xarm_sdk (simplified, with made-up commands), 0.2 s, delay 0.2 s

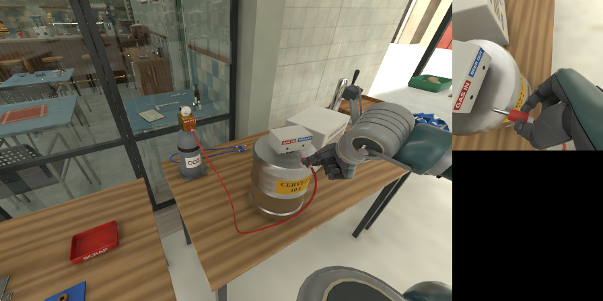R 241 -509 335, 70 6 -71, -38 -81 -45, 3, tips 17 34 124, 17 59 125, 7 45 63, -10 43 56, -22 42 51. Base. Head -44 36. Camera 111 -66 668, 58 -56 -58, -70 -72 0
arm.set_servo_cartesian([240.7, -509.1, 334.6, -147.8, -33.2, -43.8])
arm.set_gripper_position(24)
arm.move_thumb(16.9, 34.4, 123.8)
arm.move_index(16.7, 59.0, 125.5)
arm.move_middle(6.6, 45.2, 62.7)
arm.move_ring(-10.3, 43.2, 55.5)
arm.move_little(-22.0, 41.8, 50.6)
base.move(0.0, 0.0, 0.0)
head.move(-44.1, 35.7)

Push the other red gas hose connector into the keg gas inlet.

arm.set_servo_cartesian([241.2, -515.6, 314.5, -144.9, -33.7, -47.0])
arm.set_gripper_position(0)
arm.move_thumb(20.3, 61.2, 112.8)
arm.move_index(20.6, 32.7, 112.6)
arm.move_middle(6.6, 44.6, 63.0)
arm.move_ring(-10.1, 42.6, 55.6)
arm.move_little(-21.5, 41.8, 50.5)
base.move(0.2, -0.1, 0.0)
